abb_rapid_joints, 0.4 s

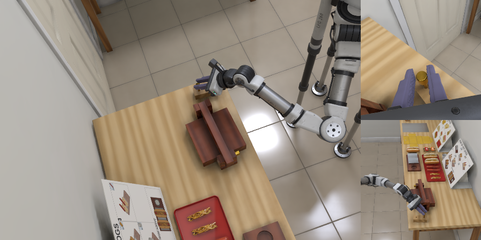R joints -30 60 84 123 132 56 -21, 649 -386 87, 31 -78 -55, -93 -37 0, 20. Torso joints 634. Base. Camera 1232 269 1456, -27 -39 -88, -64 76 -14
MoveAbsJ [-30.4,60.4,84.4,122.9,131.9,55.8,-21.5], vmax, fine, tool0;
g_MoveTo 20.2;
Set_torso [633.8];
Set_base [0.0,0.0,0.0];

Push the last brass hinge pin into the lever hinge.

MoveAbsJ [-30.2,60.8,83.9,123.1,131.5,56.2,-21.7], vmax, fine, tool0;
g_MoveTo 0.4;
Set_base [0.0,-0.2,0.0];
